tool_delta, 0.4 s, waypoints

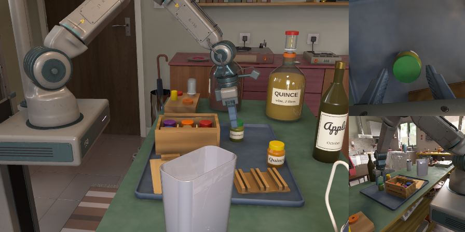R 193 392 1015, 20 98 -3, -17 0 -98, 56. Camera 466, 0 35 94, 100 1 0

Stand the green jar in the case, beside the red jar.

R500500500500500500458
